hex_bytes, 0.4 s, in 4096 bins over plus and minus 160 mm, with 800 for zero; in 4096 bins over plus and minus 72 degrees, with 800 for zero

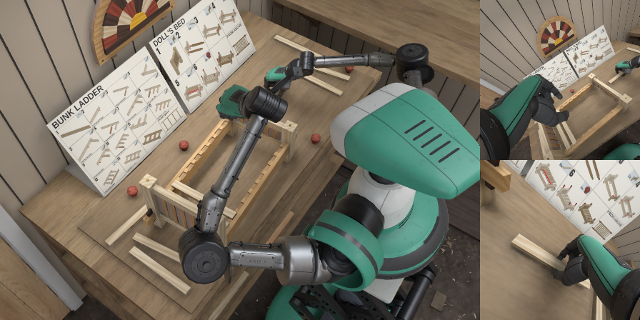R 120 1285 1203, 0 100 0, -84 0 54, 9, tips 15 29 124, 15 63 125, 6 44 65, -10 41 57, -22 41 52. L 6 857 737, 10 97 22, 70 9 -71, 17, tips 15 -25 125, 15 -69 125, 7 -44 74, -10 -40 66, -21 -39 60. Base. Camera 1320, 0 82 58, 100 0 0

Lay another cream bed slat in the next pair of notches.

9BC7C34497E880E6F1FFF80080080080080080080180D7EE8008008008008008003C97F37187CA7DA952A7B8008438008007BC800800800800800800800800800800800800800
